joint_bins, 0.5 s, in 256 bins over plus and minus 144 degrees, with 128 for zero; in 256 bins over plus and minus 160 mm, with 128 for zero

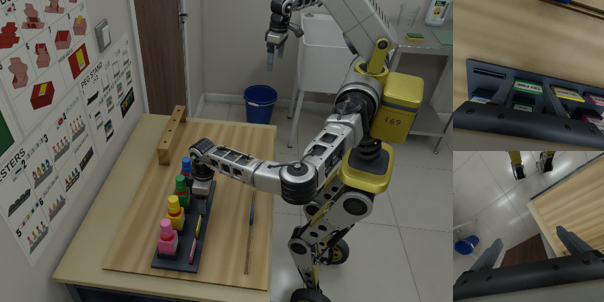R joints 132 32 -109 103 -55 87 -115, 389 -109 295, 0 0 -100, 0 100 0, 110. L joints 69 81 -78 95 86 -81 32, 393 466 58, 0 0 -100, -31 95 0, 59. Torso joints 441. Base. Camera 19 1125 899, 32 -70 -64, -90 -43 2

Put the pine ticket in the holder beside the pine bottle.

128 128 128 128 128 128 128 255 127 128 128 128 128 129 128 114 128 128 128 128
